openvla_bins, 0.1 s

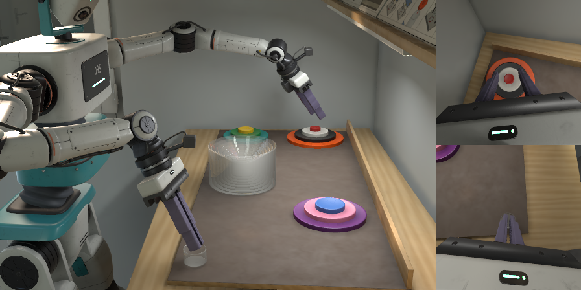R -47 197 1130, 42 89 17, -28 31 -91, 7. L 328 -108 1860, 56 73 41, 28 29 -91, 56. Base. Camera 603, -2 -95 -32

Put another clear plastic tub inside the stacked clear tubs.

128 129 128 128 128 128 41 128 128 128 128 128 128 111 128 128 128
